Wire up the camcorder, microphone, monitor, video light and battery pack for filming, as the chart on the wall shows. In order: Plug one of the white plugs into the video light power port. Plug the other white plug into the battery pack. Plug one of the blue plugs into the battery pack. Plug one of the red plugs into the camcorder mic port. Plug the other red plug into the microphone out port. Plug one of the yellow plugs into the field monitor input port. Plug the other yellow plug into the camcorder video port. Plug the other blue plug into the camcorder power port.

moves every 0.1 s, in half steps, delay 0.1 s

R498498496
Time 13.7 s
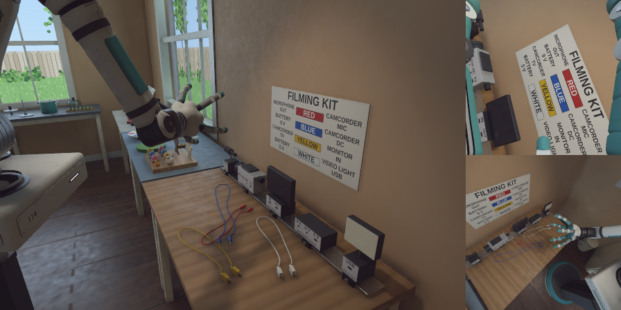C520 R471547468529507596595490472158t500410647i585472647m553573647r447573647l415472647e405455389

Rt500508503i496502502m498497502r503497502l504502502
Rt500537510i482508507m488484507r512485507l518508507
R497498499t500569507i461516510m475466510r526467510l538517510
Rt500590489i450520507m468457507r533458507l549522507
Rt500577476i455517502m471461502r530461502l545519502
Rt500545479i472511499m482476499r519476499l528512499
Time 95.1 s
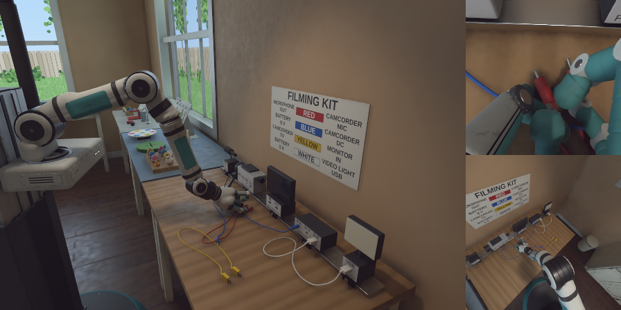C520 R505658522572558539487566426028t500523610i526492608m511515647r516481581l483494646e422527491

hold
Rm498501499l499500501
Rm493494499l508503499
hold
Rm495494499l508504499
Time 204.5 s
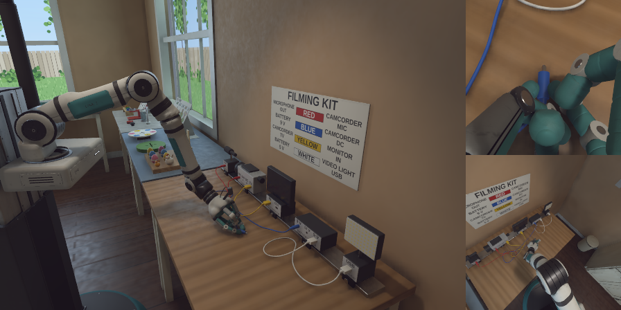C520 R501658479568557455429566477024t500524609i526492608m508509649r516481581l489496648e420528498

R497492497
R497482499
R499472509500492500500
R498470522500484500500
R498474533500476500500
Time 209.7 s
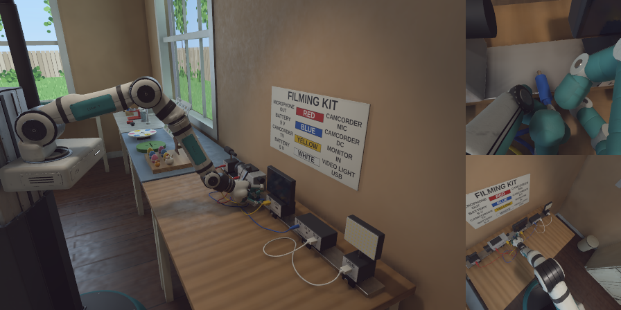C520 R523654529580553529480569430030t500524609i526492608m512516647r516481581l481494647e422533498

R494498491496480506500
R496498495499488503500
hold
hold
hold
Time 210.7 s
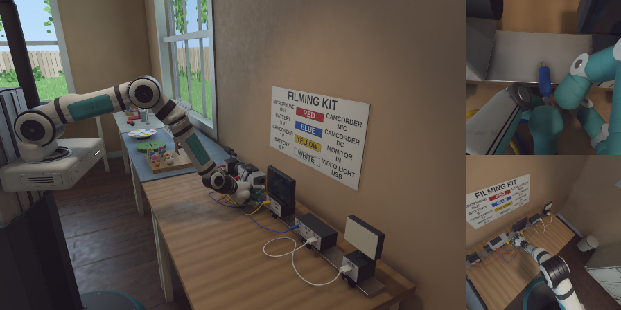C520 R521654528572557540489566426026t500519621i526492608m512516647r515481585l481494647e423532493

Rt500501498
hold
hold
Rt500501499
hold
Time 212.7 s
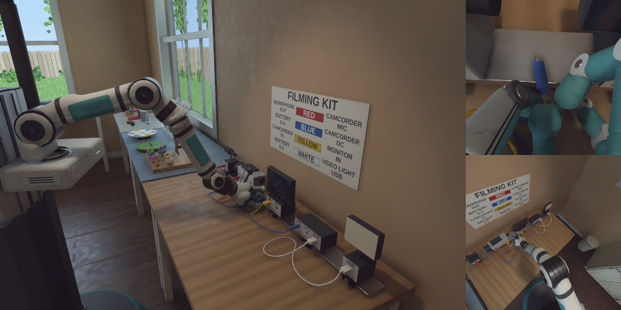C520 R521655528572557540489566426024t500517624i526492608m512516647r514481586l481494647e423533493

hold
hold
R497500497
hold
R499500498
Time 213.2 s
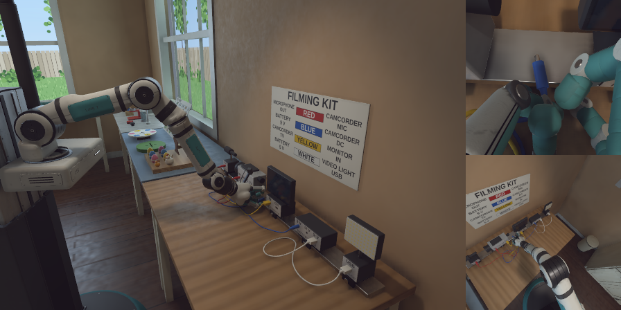C520 R521655528572557540489566426024t500517624i526492608m512516647r514481586l481494647e423533493

hold
hold
hold
Rm495494500l508503500
hold
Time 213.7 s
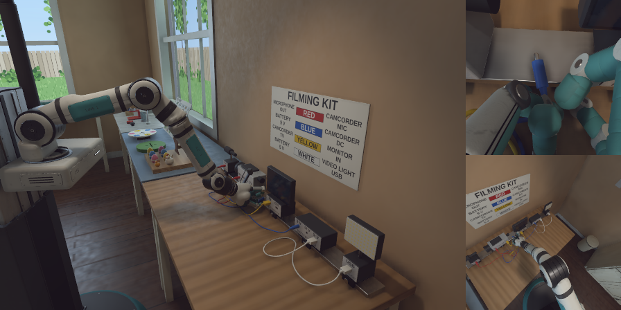C520 R521656528572557540488566426024t500517624i526492608m512516647r514481586l481494647e423533493

Rl507502500
hold
hold
hold
Rt500502498
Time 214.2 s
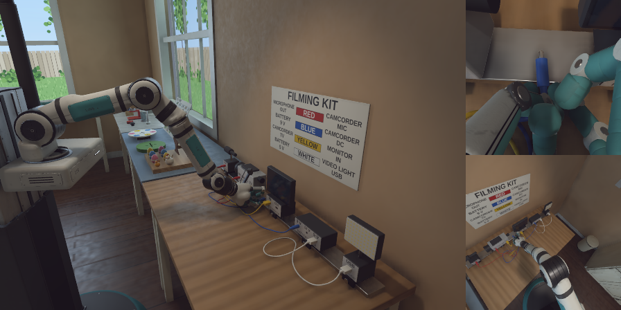C520 R521656528572557540489566426020t500517623i526492608m507510647r514482588l488496647e423533493

Rt500502497
hold
hold
Rt500501498
Rt500501499
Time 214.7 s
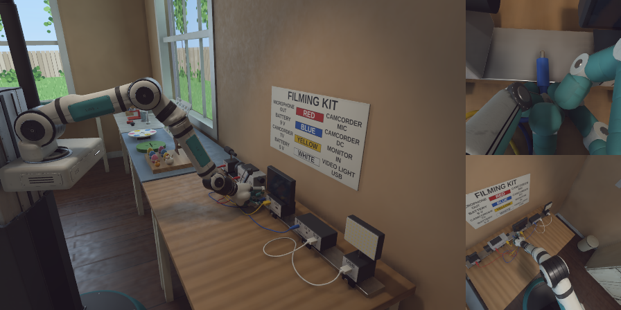C520 R521656528572557540489566426020t500518623i526492608m507510647r514482588l488496647e423533493

hold
Rt500509483m491487490l515505490
Rt500510483m490486490l516506490
Rm490486489l516506489
Rt500508486m489488489l515508489
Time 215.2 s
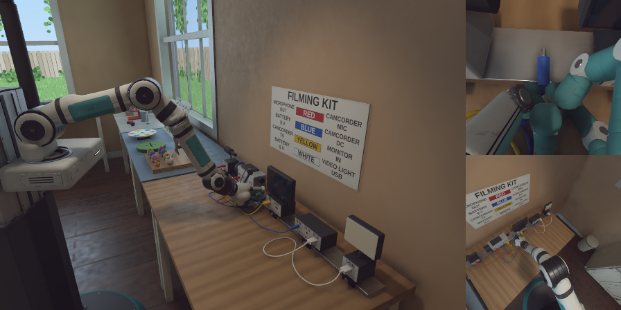C520 R521656528572557540489566426019t500520617i526492608m506506645r514482587l492496645e423533493

Rt500508486m488489489
Rt500507485
Rt500507485
hold
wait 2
R495486498
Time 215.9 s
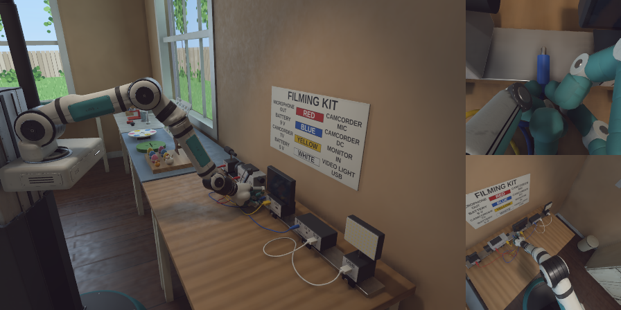C520 R521656528572557540489566426019t500521613i526492608m507505644r515482584l493495645e423533493

R489472494
R475460486
R459452480
R449448482497500499500
R444452490495500498500
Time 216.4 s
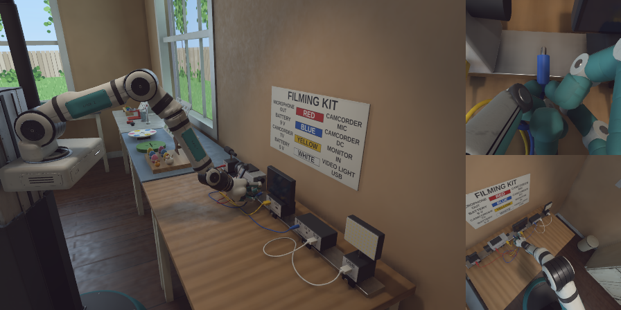C520 R516648526572557540489566426019t500521613i526492608m507505644r514483584l493495645e420524492

R442466517486502493500
R443480540478504487500
R444490553473506487500
R447496556469506487500
R451498559463504489500
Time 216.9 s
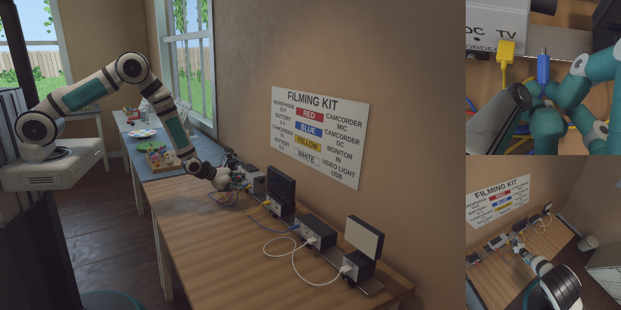C520 R501640532577556529491555417019t500521613i526492608m507505644r515482584l493495645e412512501

R455500559464504491500
R474512558469504493500
R496522554477504496500
R511522537488502498500
R515516520
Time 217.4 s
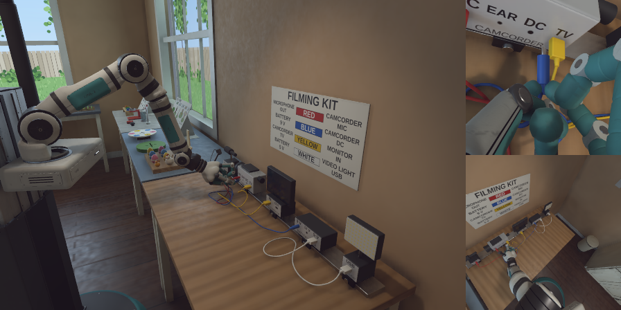C520 R493643547582556509491529405019t500521612i526492608m507505644r515483584l493495645e406515519

R509508507
hold
hold
hold
R501498497503502507500
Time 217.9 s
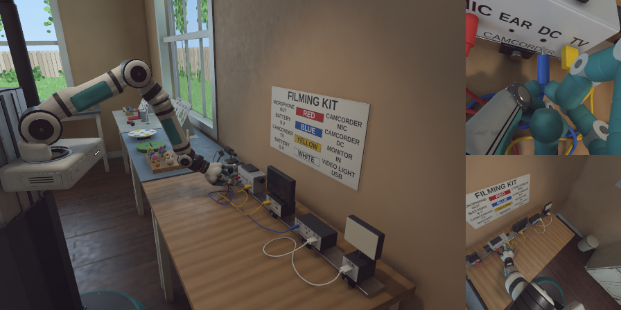C520 R495646551582556509491527404019t500521613i526492608m507505644r515482583l493495645e406519521

R504498498506504515500
R506498498510506520500
R507500497512508523500
R508500499511508528500
R509498501511506526500
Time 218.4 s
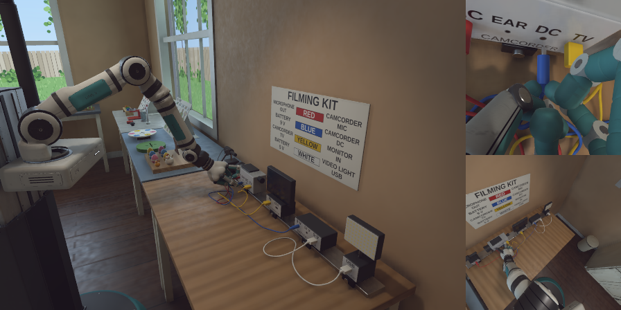C520 R497647550572568509481532407019t500521612i526492608m507505644r515483584l493495645e407516518

R509498501509504518500
R510498503506504510500
hold
hold
hold
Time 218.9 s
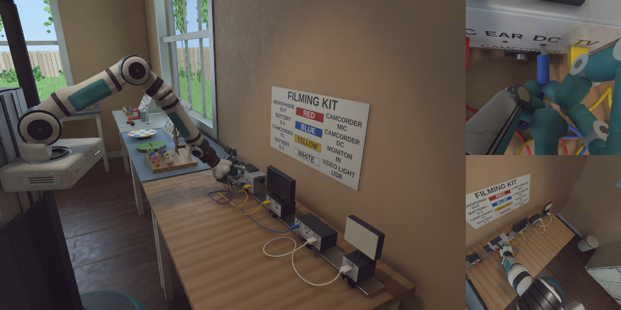C520 R499647551564576511474535410019t500521613i526492608m507505644r515482583l493495645e408515516

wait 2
R502498499
R504498500
R505496502
R508496503
R509494505
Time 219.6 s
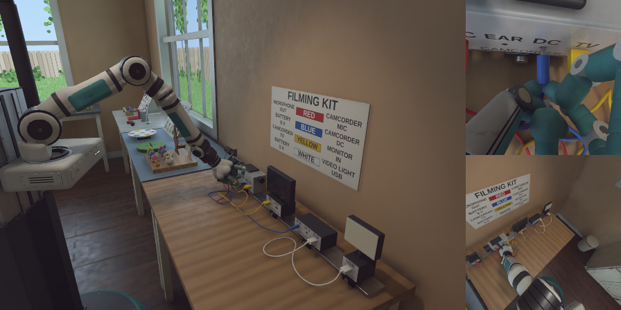C520 R500647552564576511474535410019t500521613i526492608m507505644r515483584l493495645e408516516

R510494504
R512494504
R513494506
R516492507
R516490508
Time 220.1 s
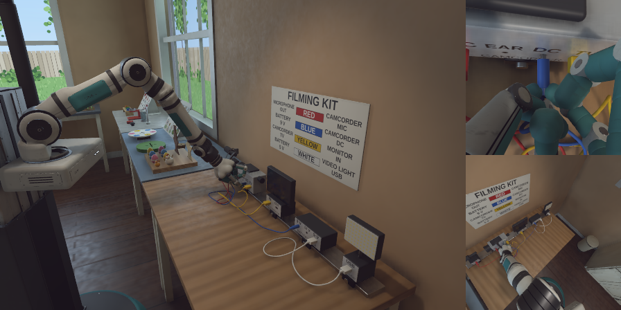C520 R502647553564576511474534410020t500521612i526492608m505509645r515483584l491499645e408517516

R516492508
R516492507l518503489
hold
hold
Rm492484489
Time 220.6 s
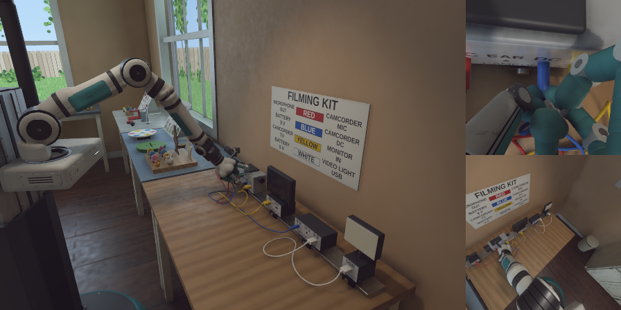C520 R503646554563577510474534410021t500521613i526492608m503510645r515482583l490500645e409518516

hold
Rm501500498l501499498
Rm505507500l492498500
Rl492497500
Rm507505500l493494500
Rm506505500l493493500
Rm503501501l498497501
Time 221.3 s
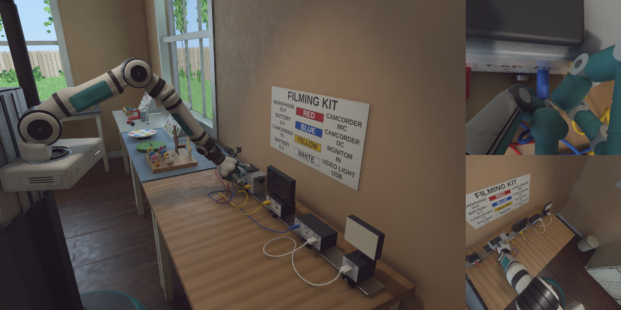C520 R505646555564576511474535410026t500521612i526492608m508516645r515483584l482498645e409518516

Rm502500502l501500501
Rm499497502l503502501
Rm498495501l503502500
Rm497496501
Rm499499500
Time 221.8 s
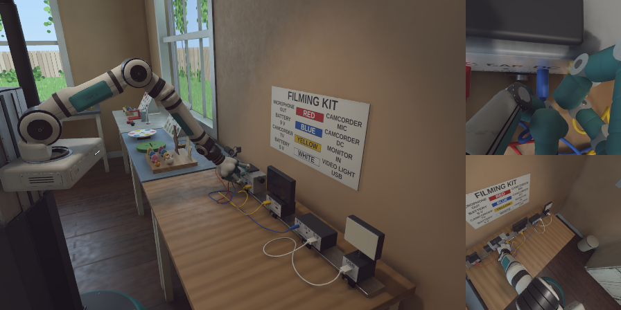C520 R505646554564576511474535410026t500521613i526492608m510515646r515482583l481496646e409518516

Rm501501500l501499500
Rl500499501
Rm502501500
R492490497l500499501
R483480494
R467468488
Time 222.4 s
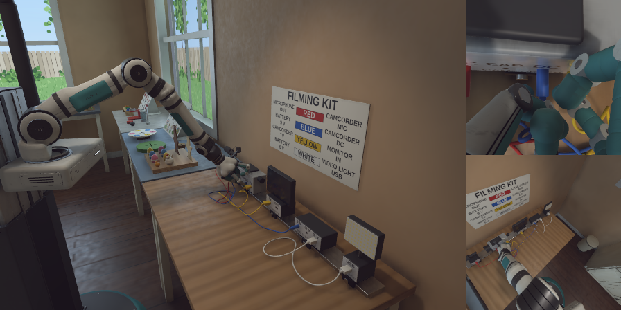C520 R504645554564576511474535410026t500522612i526492608m510515646r515482583l482495647e408517516

R450460479
R436452470
R427448463
R423444458
R421442459
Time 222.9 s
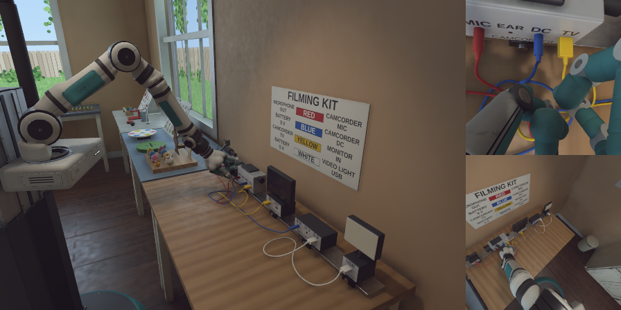C520 R490634548564576511474535410026t500521612i526492608m510515646r515483584l482494647e400502512

R423440460
R426440461
R434446464
R442454469
R458466476
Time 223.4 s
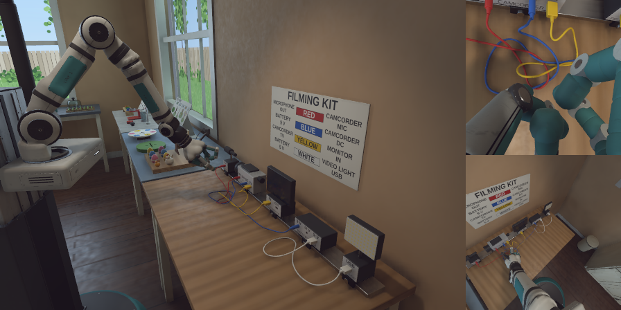C520 R470618539564576511474535410026t500522612i526492608m510515646r515482583l482494647e384484504

R474478485
R488490492
hold
hold
hold
